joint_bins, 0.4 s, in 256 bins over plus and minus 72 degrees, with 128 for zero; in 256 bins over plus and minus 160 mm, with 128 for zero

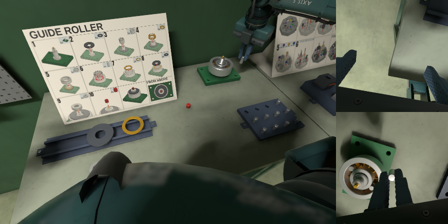R joints 106 58 -112 74 -88 83 -102, 533 -459 129, 6 -13 -99, -90 -45 1, 11. L joints 105 91 -97 133 -85 96 -138, 299 353 146, 0 0 -100, 0 -100 0, 110. Torso joints 394. Base. Head -17 52. Camera 101 -22 466, 59 -18 -78, -29 -96 0

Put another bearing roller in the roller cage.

116 104 132 90 134 125 115 18 128 128 128 128 128 128 128 255 128 128 128 128 128 128
